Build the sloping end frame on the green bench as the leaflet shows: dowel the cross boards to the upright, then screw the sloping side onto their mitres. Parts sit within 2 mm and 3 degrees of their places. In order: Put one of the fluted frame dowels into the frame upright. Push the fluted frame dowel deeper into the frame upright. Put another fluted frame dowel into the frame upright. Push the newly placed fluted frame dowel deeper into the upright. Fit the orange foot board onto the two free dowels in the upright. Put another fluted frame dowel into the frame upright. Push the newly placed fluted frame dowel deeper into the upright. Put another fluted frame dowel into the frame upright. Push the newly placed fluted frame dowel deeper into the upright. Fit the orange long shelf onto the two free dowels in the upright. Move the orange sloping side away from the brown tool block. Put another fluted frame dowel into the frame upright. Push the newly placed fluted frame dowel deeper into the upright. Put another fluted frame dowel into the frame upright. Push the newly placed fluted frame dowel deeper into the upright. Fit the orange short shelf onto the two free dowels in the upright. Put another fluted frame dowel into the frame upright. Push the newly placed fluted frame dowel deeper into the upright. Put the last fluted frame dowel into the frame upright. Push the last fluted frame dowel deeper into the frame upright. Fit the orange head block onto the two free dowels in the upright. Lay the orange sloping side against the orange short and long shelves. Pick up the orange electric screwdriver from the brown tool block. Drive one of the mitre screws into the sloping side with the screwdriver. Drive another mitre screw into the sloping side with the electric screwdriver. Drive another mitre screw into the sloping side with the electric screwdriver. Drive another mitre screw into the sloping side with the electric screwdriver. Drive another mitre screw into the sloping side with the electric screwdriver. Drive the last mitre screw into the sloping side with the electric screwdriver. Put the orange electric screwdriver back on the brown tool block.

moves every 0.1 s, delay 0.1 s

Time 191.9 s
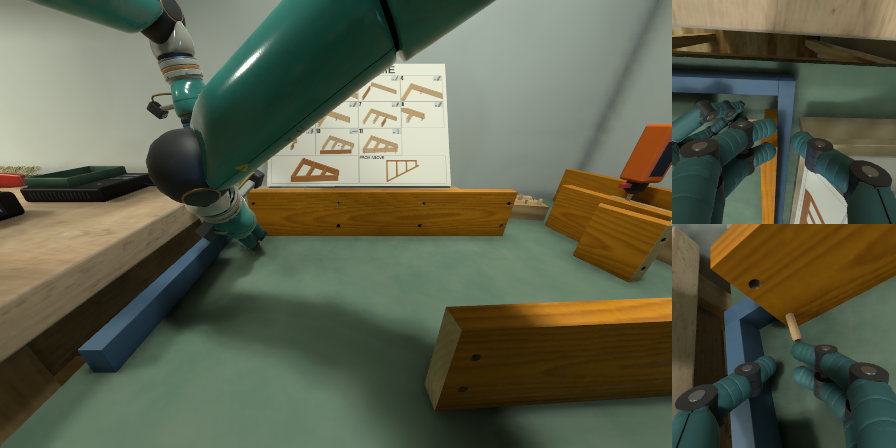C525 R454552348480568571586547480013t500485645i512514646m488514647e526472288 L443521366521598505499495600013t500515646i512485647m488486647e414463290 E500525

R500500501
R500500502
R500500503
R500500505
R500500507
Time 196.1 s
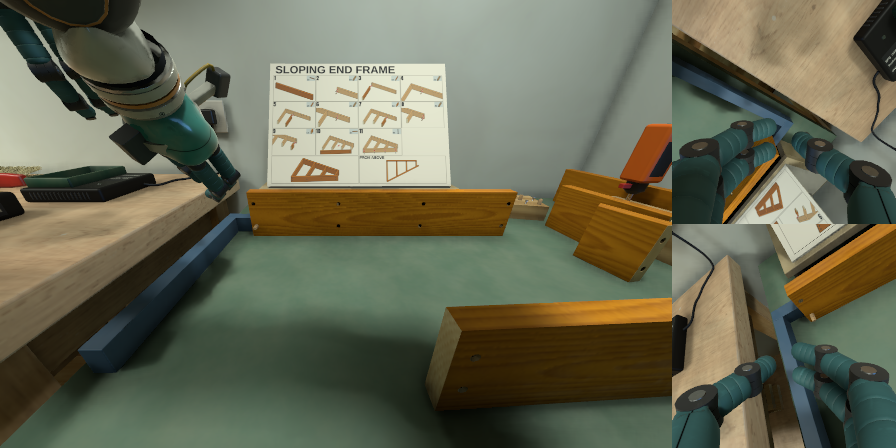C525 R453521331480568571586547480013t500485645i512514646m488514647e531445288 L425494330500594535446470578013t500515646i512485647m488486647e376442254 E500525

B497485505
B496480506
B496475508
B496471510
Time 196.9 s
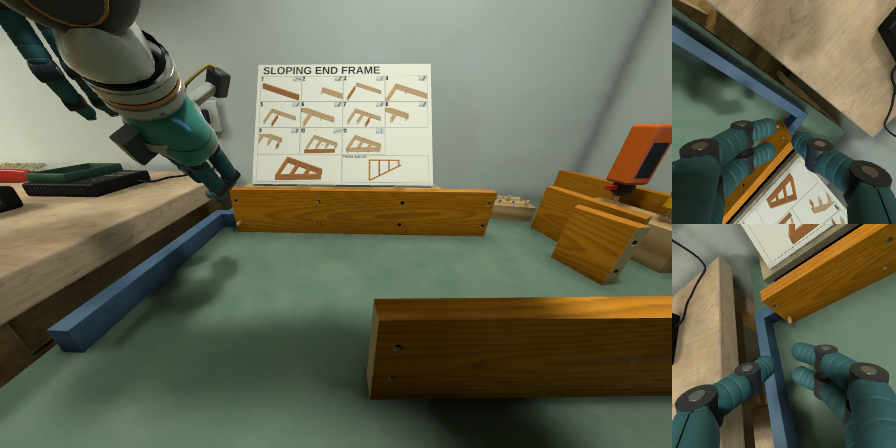C525 R453521331480568570586546480013t500485645i512514646m488514647e531445288 L425495330500594535446471579013t500515646i512485647m488486647e376442254 E500525

B494465511
B495467511
B496470510
B496474509
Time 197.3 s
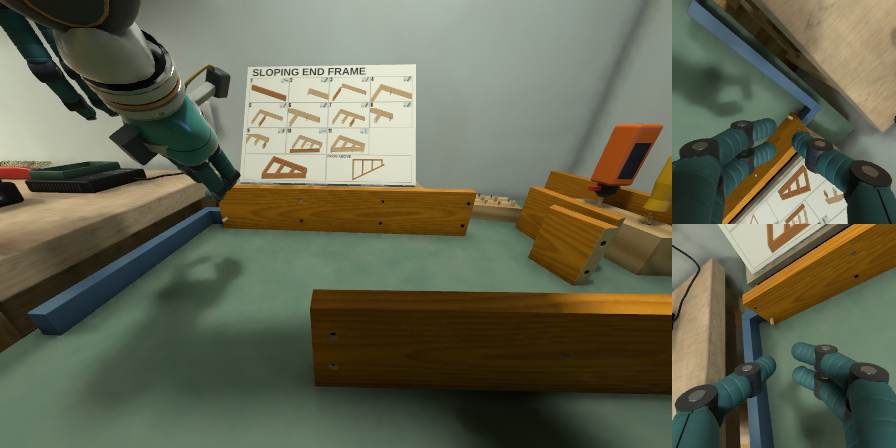C525 R453521331480568571586547480013t500485645i512514646m488514647e531445288 L425494330500594535446470579013t500515646i512485647m488486647e376442254 E500525

B496479507
B497484506
B498489504
hold
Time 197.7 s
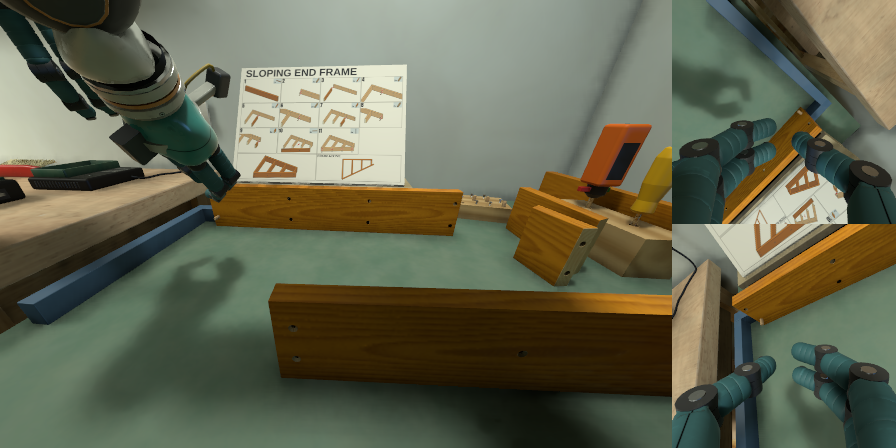C525 R453521331480568571586547480013t500485645i512514646m488514647e531445288 L425494330500594535446470579013t500515646i512485647m488486647e375442255 E500525

hold
hold
hold
hold
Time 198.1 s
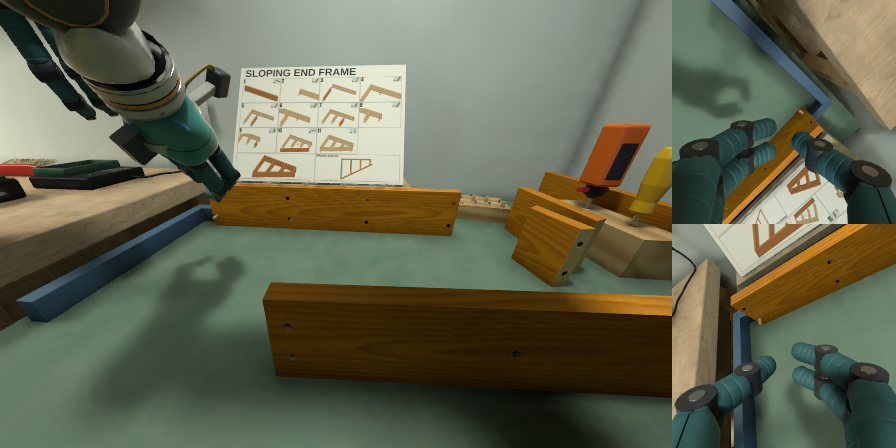C525 R453521331480568570586547480013t500485645i512514646m488514647e531445288 L425494330500594535446471579013t500515646i512485647m488486647e376442254 E500525

hold
hold
hold
R507497501499505504500
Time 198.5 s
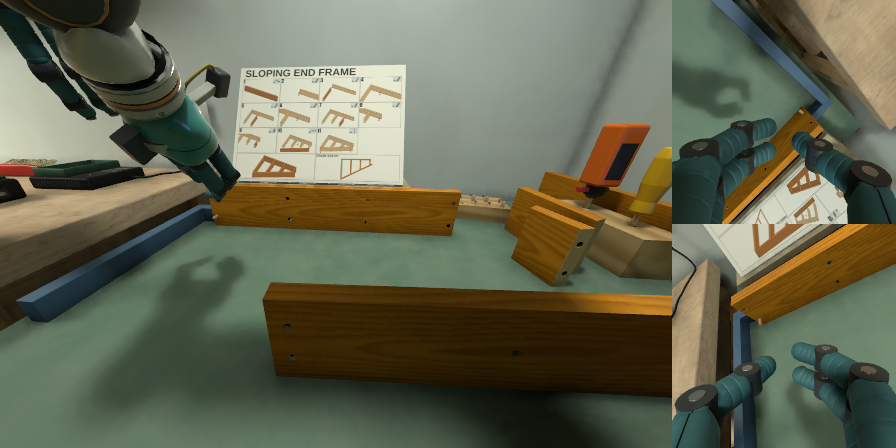C525 R453521331480568571586547480013t500485645i512514646m488514647e531445288 L425494330500594535446471579013t500515646i512485647m488486647e376442254 E500525

R515492502499510508500
R524488504499515513500
R530485505498519517500
R533484506497522518500
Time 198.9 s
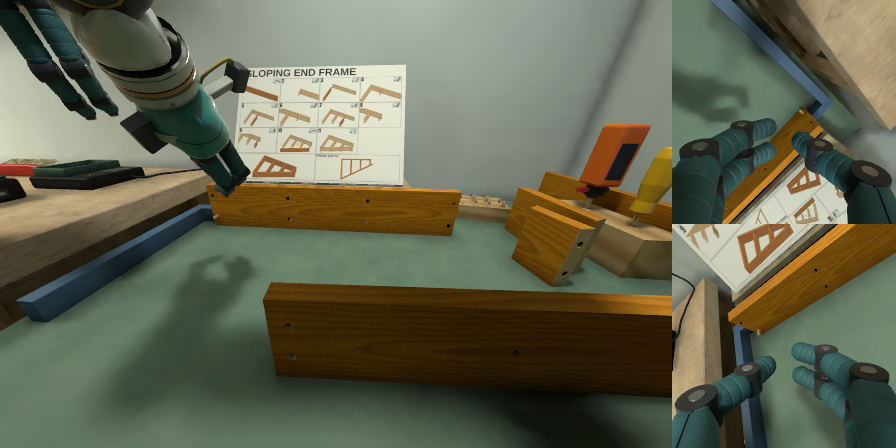C525 R459518332482567572577555468013t500485645i512514646m488514647e536444289 L425494330500594535446471579013t500515646i512485647m488486647e376442254 E500525

R533483506497522518500
R533483505497522518500e529495503
R533484505498522519500e529495502
R533484506498522519500e529497501
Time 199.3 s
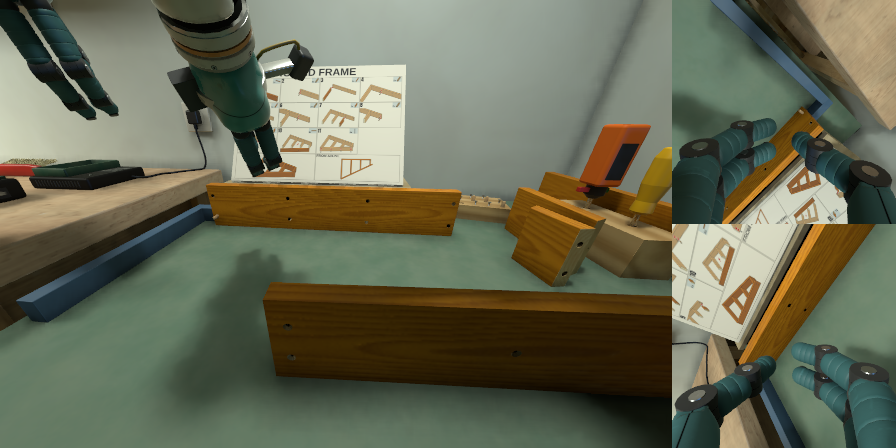C525 R474511335487566574545570445013t500485645i512514646m488514647e550443292 L425494330500594535446471579013t500515646i512485647m488486647e376442254 E500525

R533484506497522518500
R533482506497522518500
R533484505497522518500
R533483506498522518500
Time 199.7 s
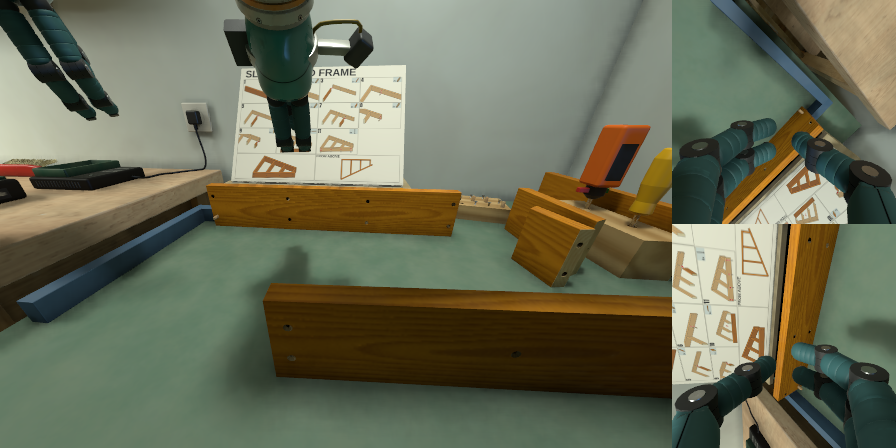C525 R488504337494566575504575434013t500485645i512514646m488514647e563442292 L425495330500594535446471579013t500515646i512485647m488486647e376442254 E500525

R533483506498522518500e528496495
R533483506497522518500
R533483506497522518500
R534489509497521519500
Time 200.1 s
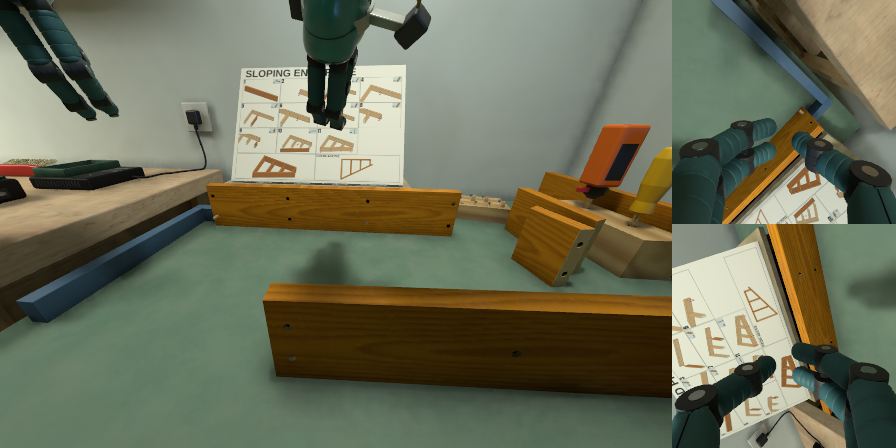C525 R503496340500568573463568437013t500485645i512514646m488514647e575441290 L425495330500594535446471579013t500515646i512485647m488486647e376442254 E500525

R535495513497520519500
R537504520497519520500
R539512526497518520500e534514490
R541519529497517521500
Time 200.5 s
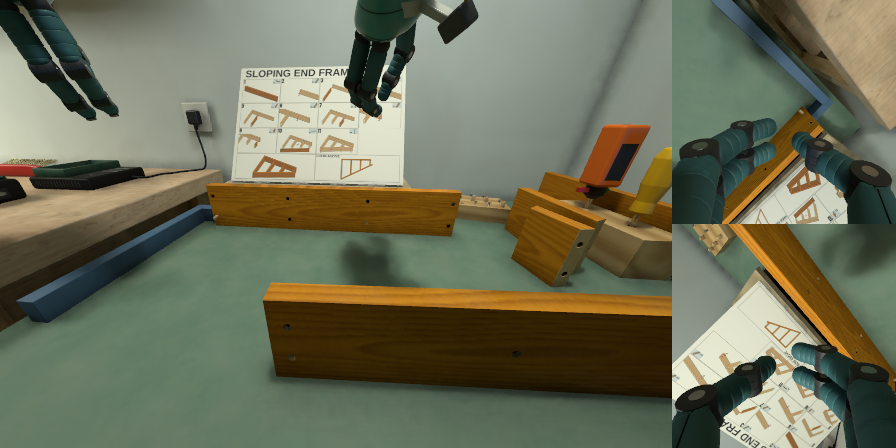C525 R518494345502572570428549451013t500485645i512514646m488514647e589445287 L425495330500594535446471579013t500515646i512485647m488486647e376442254 E500525

R541521530497516521500
R541521531498517521500
R541521531498517521500
R541522530497516521500
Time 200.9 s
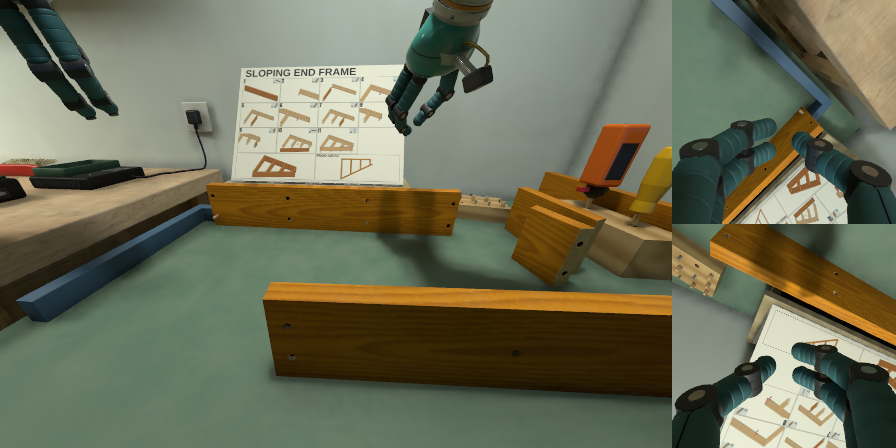C525 R535503358496575567407521471013t500485645i512514646m488514647e602453282 L425494330500594535446471579013t500515646i512485647m488486647e376442254 E500525

R541522530497516521500e517517490
R541522531498516521500e513516492
R540523530498516520500e509518494
R538526528498515518500e505520497
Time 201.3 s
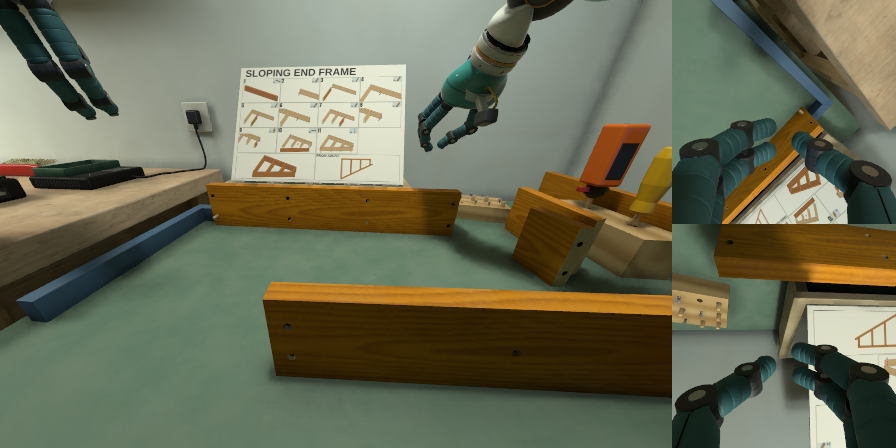C525 R553512371489575565401490495013t500485645i512514646m488514647e609461278 L425494330500594535446471579013t500515646i512485647m488486647e376442254 E500525

R536529527498513517500
R535534526498511515500
R533533525499510513500
R526529520499508510500
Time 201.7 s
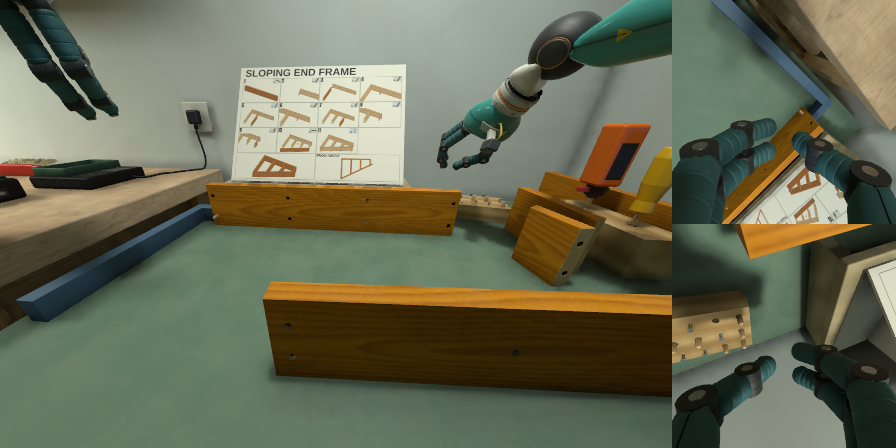C525 R569525383483574565408465516013t500485645i512514646m488514647e610471278 L425494330500594535446471579013t500515646i512485647m488486647e376442254 E500525

R519521514500506507500
R510510507500503504500
R503503502
hold
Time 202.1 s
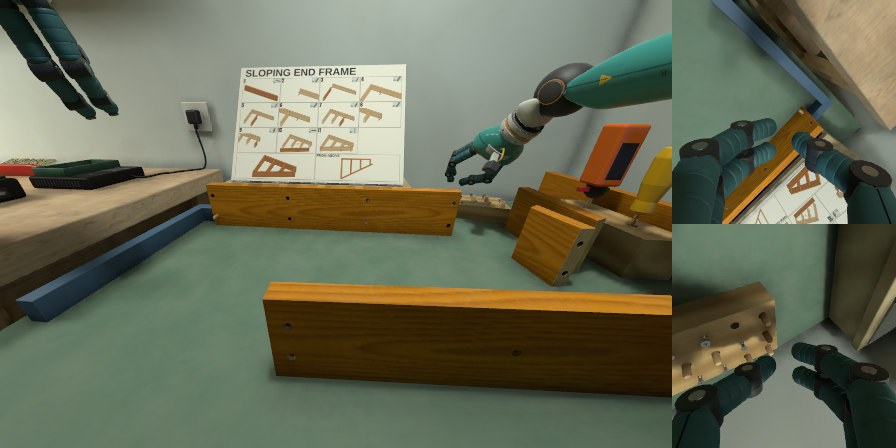C525 R577534389480573566414455524013t500485645i512514646m488514647e607478280 L425494330500594535446471579013t500515646i512485647m488486647e376442254 E500525

hold
hold
hold
R499504501
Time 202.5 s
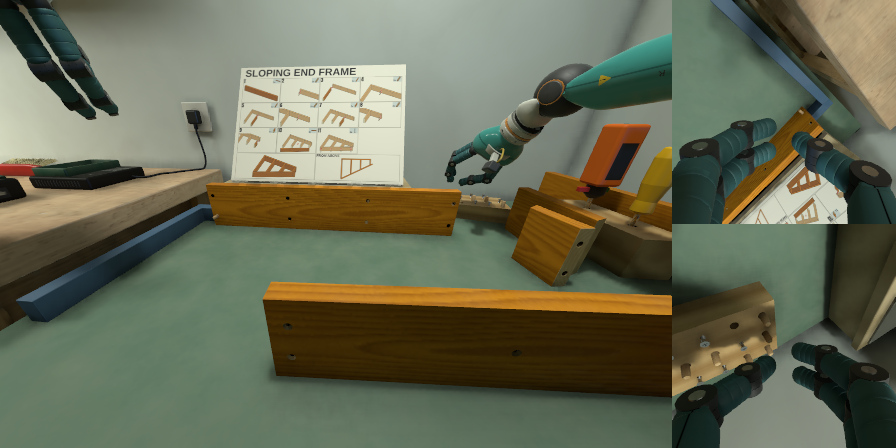C525 R577534389480573566414455524013t500485645i512514646m488514647e607478280 L425494330500594535446471579013t500515646i512485647m488486647e376442254 E500525

R499509501500501499500m500499500
R498514501t500503499i500498499m500497499
R498515502t500501500i500499500m500499500
R498515502t500503499i500498499m500498499
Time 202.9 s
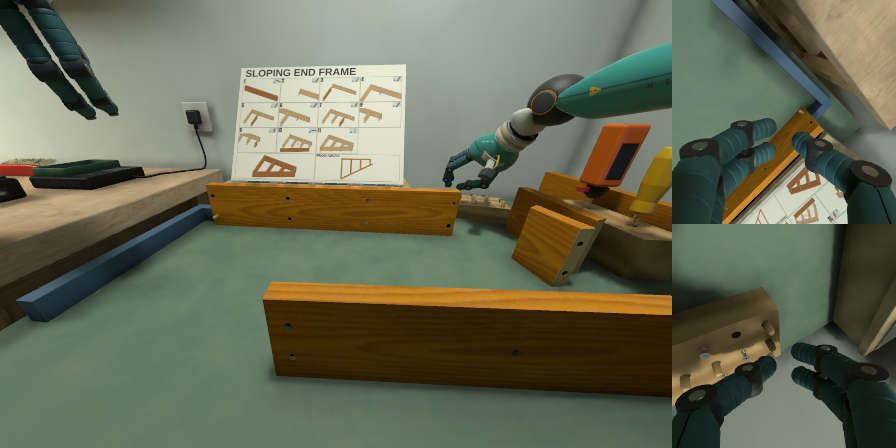C525 R577538390481573566414456525011t500486645i512514646m488513646e605480280 L425494330500594535446471579013t500515646i512485647m488486647e376442254 E500525

R499512501499500500500t500504498i500497499m500497499
R500510500t500500501i500500501m500500501
R500509500m500501501
R500507500i500501501
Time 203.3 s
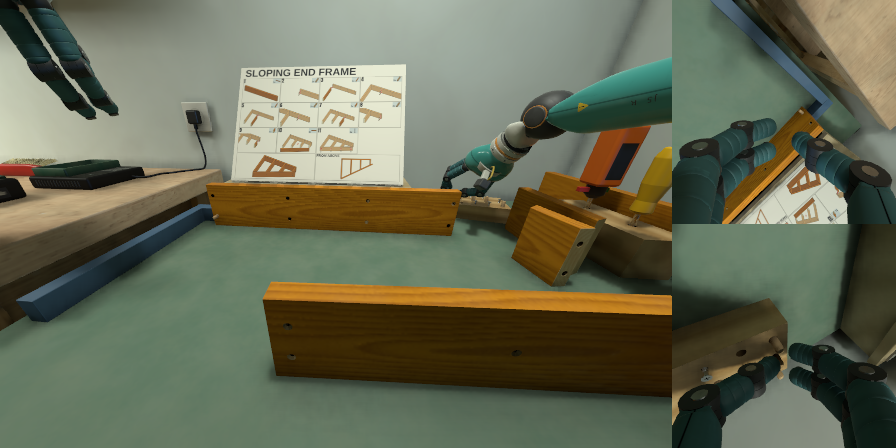C525 R576543390481574565414456525007t500488645i512513646m488512646e603483281 L425494330500594535446471579013t500515646i512485647m488486647e376442254 E500525

R500505500t500499500
hold
hold
hold
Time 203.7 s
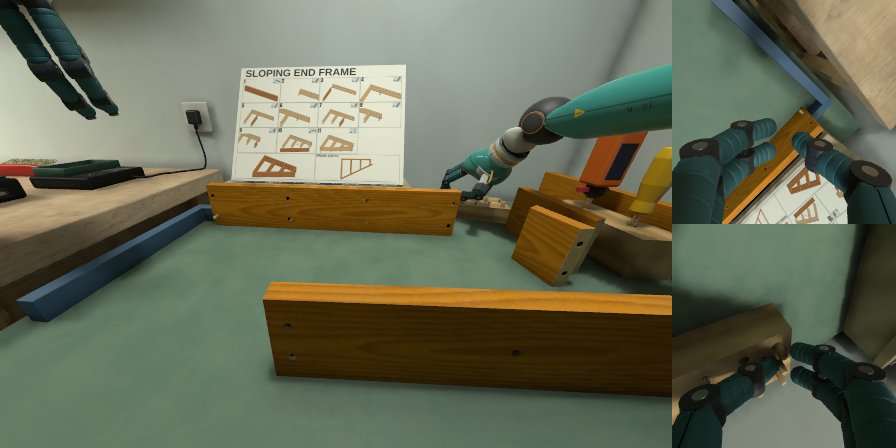C525 R576545390481573565414456525009t500487645i512513647m488513647e603484281 L425494330500594535446471579013t500515646i512485647m488486647e376442255 E500525

R500503500t500502501i500496500m500495500
R500504499t500503501i500495500m500494500
Rt500503501i500495500
R499503500t500503501i500494500m500494500
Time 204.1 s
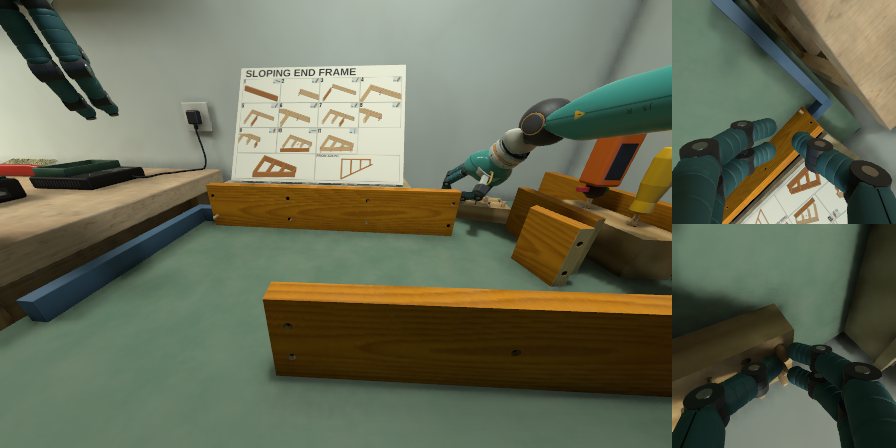C525 R576545390481573565414456525002t500491645i512511647m488509647e603484281 L425494330500594535446471579013t500515646i512485647m488486647e376442255 E500525

R499503500t500500499i500497499m500498499
R499504500t500502498i500494497m500497498
hold
Rt500504499i500493497m500497499
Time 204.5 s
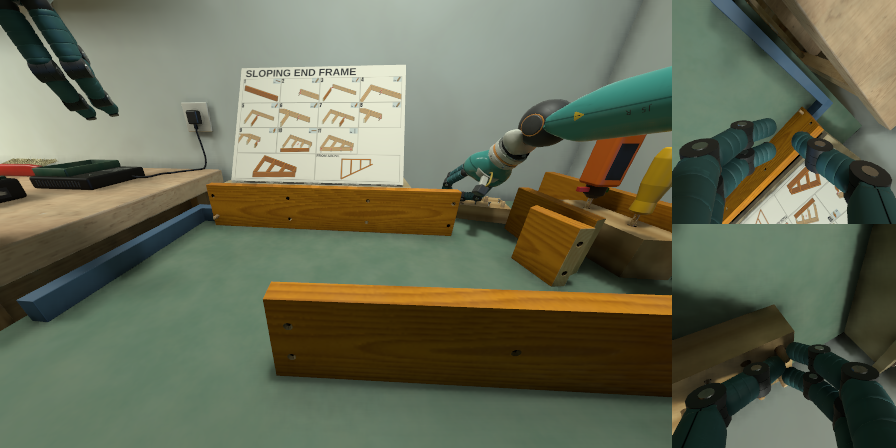C525 R576546390481573566414456525000t500493644i512510647m488505646e603484281 L425494330500594535446471579013t500515646i512485647m488486647e376442255 E500525

Rt500503500
hold
hold
hold
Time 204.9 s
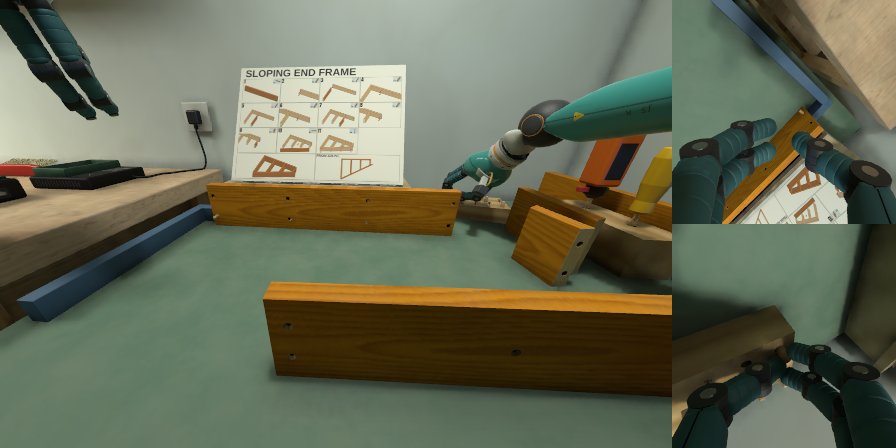C525 R576546390481573566414456525000t500493644i512510647m488504646e603485281 L425494330500594535446471579013t500515646i512485647m488486647e376442255 E500525

hold
R499500500
R499498500
R500495500
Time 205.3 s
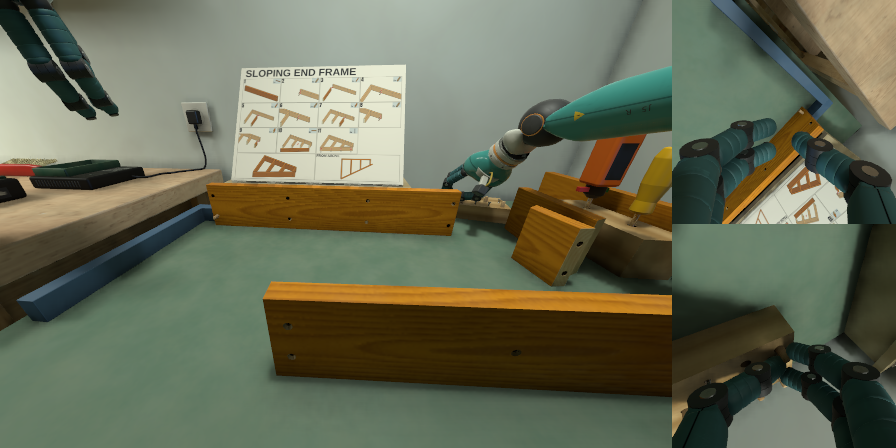C525 R576546390481573565414456525000t500493645i512510647m488504646e603484281 L425494330500594535446471579013t500515646i512485647m488486647e376442255 E500525

R500491500t500502499
R500488500t500501500i500495498m500501500
R500488500
R500489500
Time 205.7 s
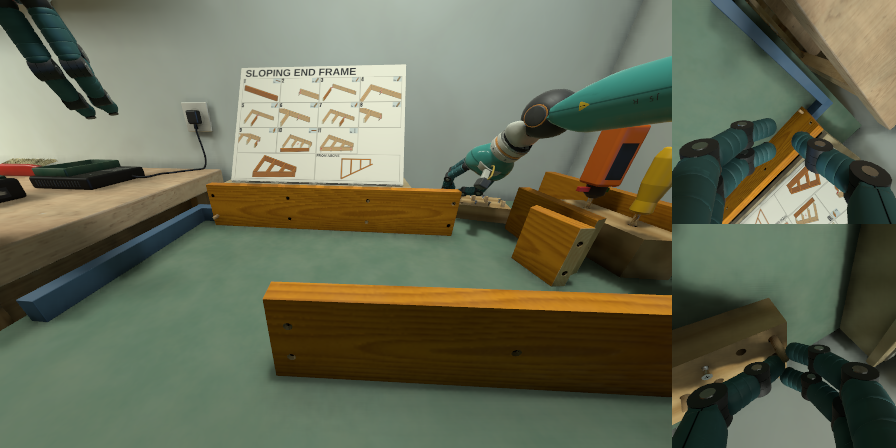C525 R576542390481573565414456525000t500492645i512510647m488504646e604483281 L425494330500594535446470579013t500515646i512485647m488486647e376442254 E500525

R500489501t500503499
R500491501
R500494500
hold
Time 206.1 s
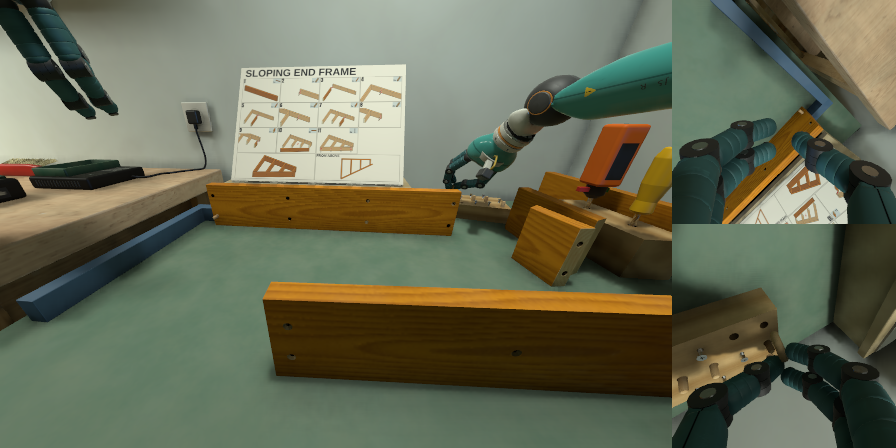C525 R576538390481573565414456525000t500492645i512509647m488504646e604480281 L425494330500594535446471579013t500515646i512485647m488486647e376442254 E500525

hold
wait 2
R499493494
R498484487
R498473479
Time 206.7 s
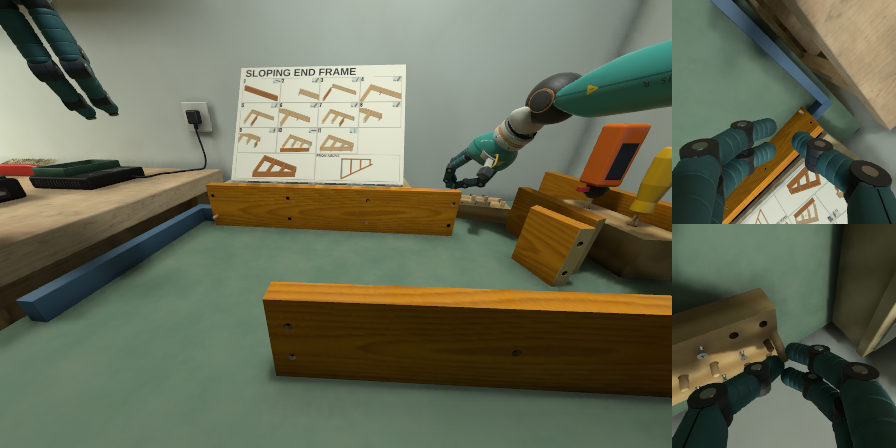C525 R576536389481574565414456525000t500492645i512509647m488504646e606479280 L425494330500594535446471579013t500515646i512485647m488486647e376442254 E500525

R498467474e524474483
R498463472
R497465472
R497472477i500496499m500499500
